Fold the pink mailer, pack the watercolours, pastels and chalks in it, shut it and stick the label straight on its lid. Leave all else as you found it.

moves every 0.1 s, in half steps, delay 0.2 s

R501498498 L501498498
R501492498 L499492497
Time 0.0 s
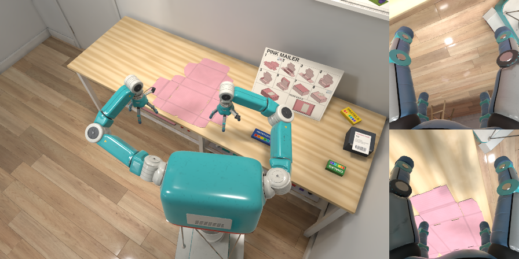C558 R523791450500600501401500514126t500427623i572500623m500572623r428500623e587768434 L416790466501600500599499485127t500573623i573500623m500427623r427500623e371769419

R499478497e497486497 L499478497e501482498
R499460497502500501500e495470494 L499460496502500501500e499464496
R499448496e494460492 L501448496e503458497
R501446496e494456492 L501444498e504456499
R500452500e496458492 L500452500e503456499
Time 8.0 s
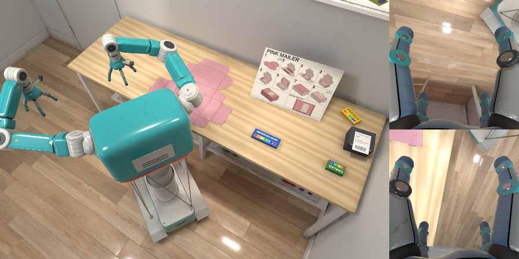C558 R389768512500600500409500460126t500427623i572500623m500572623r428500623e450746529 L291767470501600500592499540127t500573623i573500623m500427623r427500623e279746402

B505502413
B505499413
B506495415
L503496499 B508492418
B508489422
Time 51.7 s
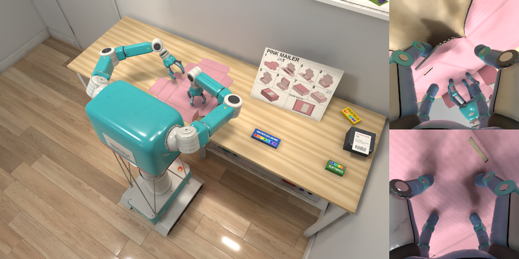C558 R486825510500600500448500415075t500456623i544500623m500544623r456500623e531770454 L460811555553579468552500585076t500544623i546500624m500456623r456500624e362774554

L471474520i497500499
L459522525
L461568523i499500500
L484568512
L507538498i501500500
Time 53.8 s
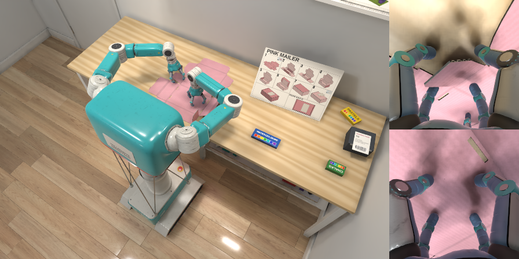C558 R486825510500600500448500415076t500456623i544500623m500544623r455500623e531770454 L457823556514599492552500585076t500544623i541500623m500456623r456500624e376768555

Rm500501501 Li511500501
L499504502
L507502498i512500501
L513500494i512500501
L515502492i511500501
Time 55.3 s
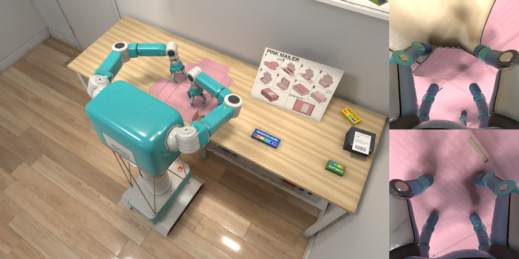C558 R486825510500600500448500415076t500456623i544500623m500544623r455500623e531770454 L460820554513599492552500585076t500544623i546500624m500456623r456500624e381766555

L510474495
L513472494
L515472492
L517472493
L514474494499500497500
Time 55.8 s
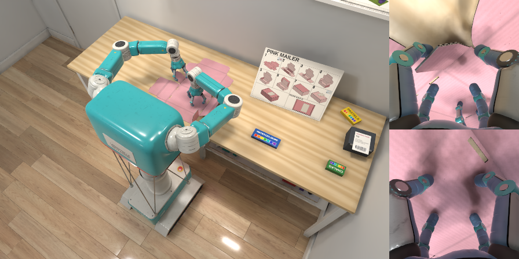C558 R486825510500600500448500415076t500456623i544500623m500544623r455500623e531770454 L463815553513599492552500585076t500544623i545500623m500456623r456500624e383764555

L484476512493500489500
L453486529486500479500
Rr494500501 L442528536483500474500
L453564529482500471500
L477558514482500471500
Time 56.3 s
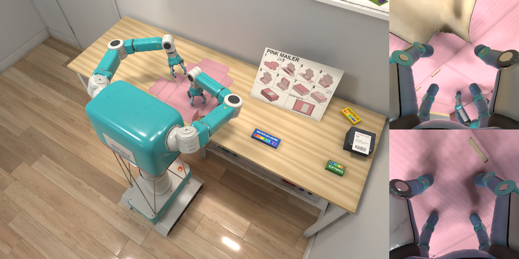C558 R486825510500600500448500415076t500456623i544500623m500545623r455500623e531770454 L459810556524596486552500585076t500544623i545500623m500456623r456500624e376763556

L497530501485500474500
Ri497500501m500500501 L507508498490500484500
hold
L502500501
hold
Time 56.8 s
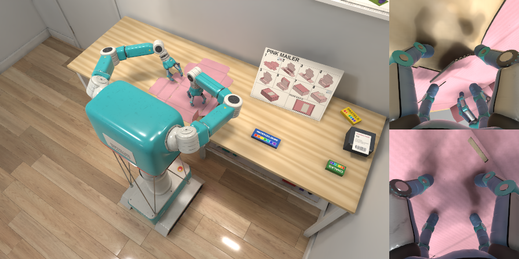C558 R486825510500600500448500415076t500456623i544500623m500545623r455500623e531770454 L455820558542587474552500585076t500544623i544500623m500456623r456500624e362774554

L502502501501500503500
L504506499507500511500i501500501
L508510496512500521500
Rr494500502 L508512496514500528500i503500501
Ri498500501 L507514498516500528500
L505516497516500528500
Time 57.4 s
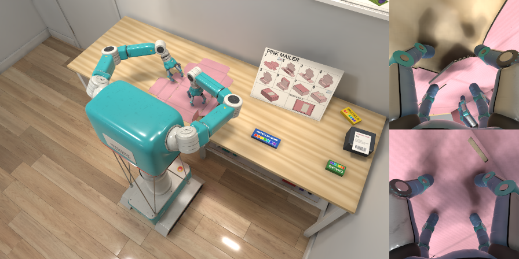C558 R486825510500600500448500415076t500456623i544500623m500545623r455500623e531770454 L456821557533592480552500585076t500544623i543500623m500456623r456500624e368771555

L504516499517500526500i505500501
L502512501509500518500
L499508502i507500501
hold
Rm500499500r494500501 L497506501500500500500i508500501
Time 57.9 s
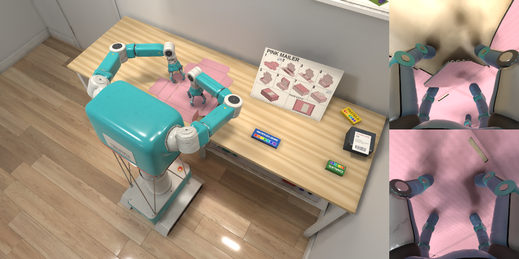C558 R486825510499600501448500415076t500456623i544500623m500545623r456500623e531770454 L457823557513599492552500585076t500544623i541500623m500456623r456500624e377768555

Li509500501
hold
L499506502i510500501
L510504495i511500501
L523502488i511500501
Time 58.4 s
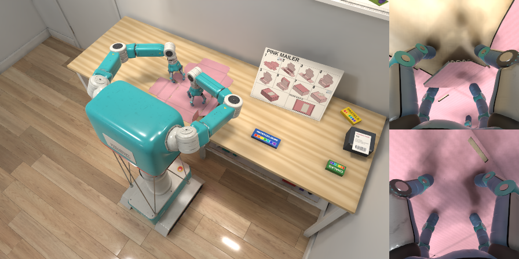C558 R486825510500600501448500415076t500456623i544500623m500545623r456500623e531770454 L457823557513599492552500585076t500544623i541500623m500456623r456500624e377768555

L523502486
L518504491
Li496500500
Rr494500501 L504504499i491500501
L504500499i488500501
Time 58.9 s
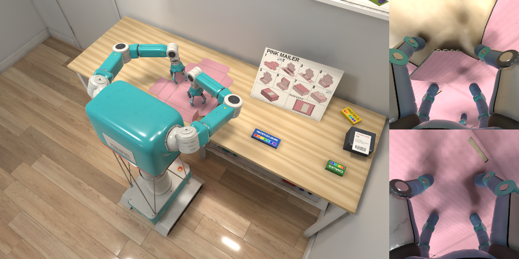C558 R486825510500600501448500415076t500456623i544500623m500545623r456500623e531770454 L461823554512599493552500585076t500544623i558500623m500456623r456500624e382768554

L504496499i487500501
L503490499i488500500
Rm500499500 L502484501i494500500
L504482499i499500500
L504482499
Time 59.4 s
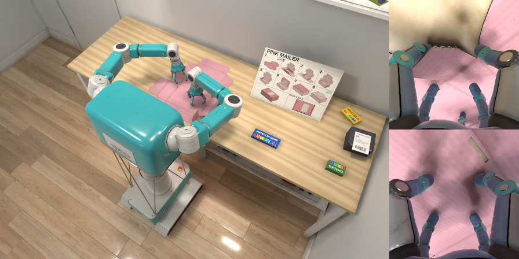C558 R486825510500600500448500415076t500456623i544500623m500545623r456500623e531770454 L461822554513599492552500585076t500544623i543500623m500456623r456500624e382767554

L507480498
L509476497
Rr494500501 L513474494
L513474494
L515474492i501500499
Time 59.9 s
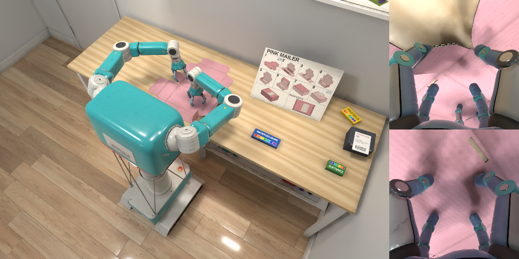C558 R486825510500600501448500415076t500456623i544500623m500545623r456500623e531770454 L463817553513599492552500585076t500544623i544500624m500456623r456500624e383765554

L510474495499500497500
L481472513493500489500
L447478534486500479500
L437522539483500474500i499500500
Rr494500501 L450564530484500472500
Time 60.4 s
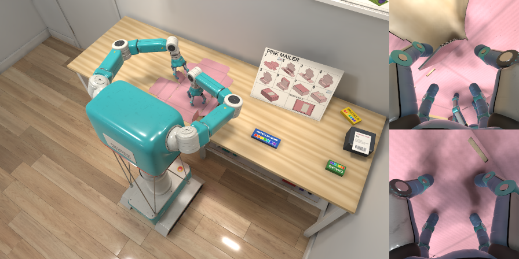C558 R486825510500600500448500415076t500456623i544500623m500545623r455500623e531770454 L462810553519598489552500585076t500544623i545500623m500456623r456500624e382763555

L477558514482500471500
L499528502483500474500
Ri498500501 L507508498490500484500
hold
hold
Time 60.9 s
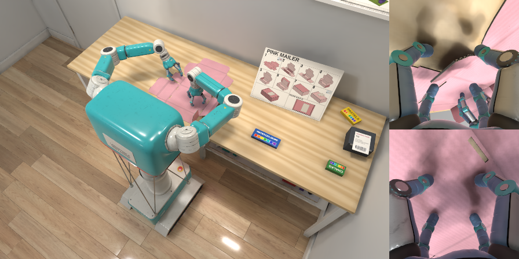C558 R486825510500600500448500415076t500456623i544500623m500545623r456500623e531770454 L455820558542587474552500585076t500544623i544500623m500456623r456500624e362773555

Li500500501
hold
L497496503495500494500
L492490506490498486500
L489494507489498482500
L494504505492500485500
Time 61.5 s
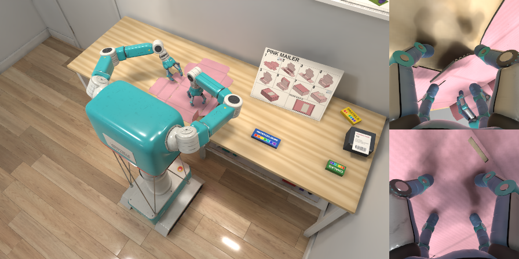C558 R486825510500600500448500415076t500456623i544500623m500545623r456500623e531770454 L455819558545585472552500585076t500544623i544500623m500456623r456500624e361774554

L501510503494500492500
L502508501497500497500i502500500
L503506499
Li506500501
hold
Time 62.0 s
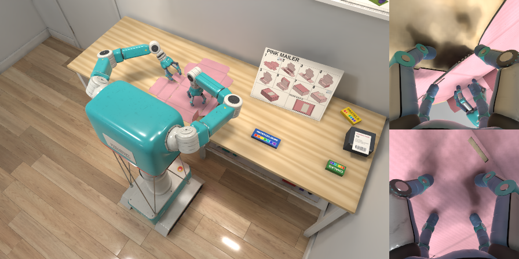C558 R486825510500600500448500415076t500456623i544500623m500545623r456500623e531770454 L454819559553579468552500586076t500544623i540500622m500456623r456500624e357777553

Rm500498501 L508504494i507500501
L518502489i508500501
L523502486i508500501
L521502488i508500501
L515502492
L508500494i507500501
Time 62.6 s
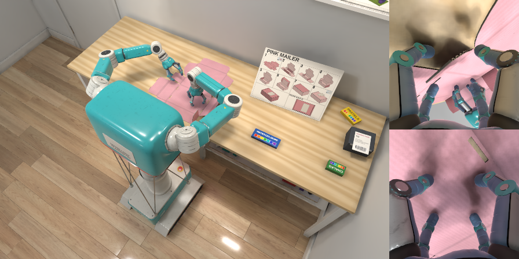C558 R486825510500600500448500415076t500456623i544500623m500544623r456500623e531770454 L457819557552579468552500586076t500544623i543500623m500456623r456500624e359777553

L503498497
L503494499
L503488499
L505482497i503500500
L507476498i498500500
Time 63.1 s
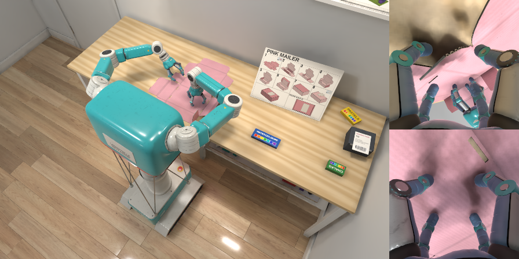C558 R486825510500600500448500415076t500456623i544500623m500544623r456500623e531770454 L458817556552579468552500585076t500544623i549500624m500456623r456500624e360777553

L509472497i496500499
L512470495i495500499
Rr494500502 L515470492
L504466499i498500500
L479464514i498500500
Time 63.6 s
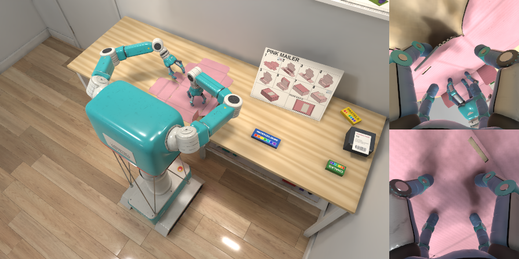C558 R486825510500600500448500415076t500456623i544500623m500544623r456500623e531770454 L460811555553579468552500585076t500544623i546500623m500456623r456500624e361775554

L460494525
L456550526
Rm500498500r493500501 L471574518
L497552503
L513524494
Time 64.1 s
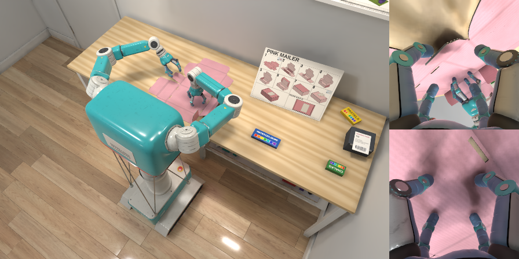C558 R486825510499600500448500415076t500456623i544500623m500544623r456500623e531770454 L453814559552579468552500585076t500544623i544500623m500456623r456500624e357774554

hold
hold
Li501500500
hold
Ri498500502 L504502499504500508500i502500501
L510506495510500520500
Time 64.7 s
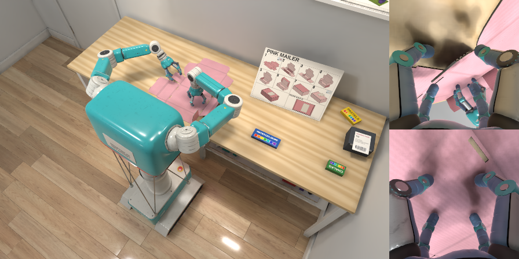C558 R486825510500600501448500415076t500456623i545500623m500544623r456500623e531770454 L454819558553579468552500585076t500544623i543500623m500456623r456500624e357777553

L517504493512500521500
L520502490504500508500
Ri498500501 L523500486499500497500i502500500
L526500485i502500500
Rr493500501 L528490486503500505500
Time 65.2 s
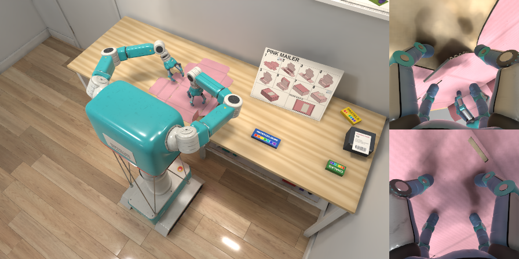C558 R486825510500600500448500415075t500456623i544500623m500544623r456500623e531770454 L458819556544586473552500586076t500544623i544500623m500456623r456500624e363774554

L523472488510500516500
L528456486514500523500
Rm500499500 L543452476514500523500i499500500
L558462468512500521500
L567480462512500521500
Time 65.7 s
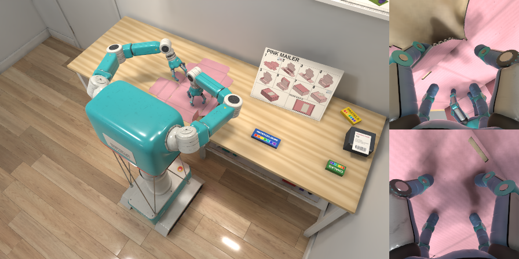C558 R486825510500600500448500415075t500456623i544500623m500544623r456500623e531770454 L465813552533592480552500585076t500544623i546500623m500456623r456500624e372770555

L567504460512500521500i497500500
L565526462512500521500
L554540469510500516500i496500500
L539544477506500508500
Ri498500501 L523538486
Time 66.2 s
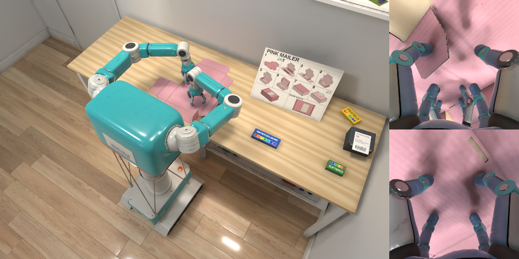C558 R486825510500600500448500415075t500456623i544500623m500544623r456500623e531770454 L481814542515598490552500585076t500544623i546500623m500456623r456500624e398763550

L513528494i497500499
L507518498
hold
L502508501i497500501
hold
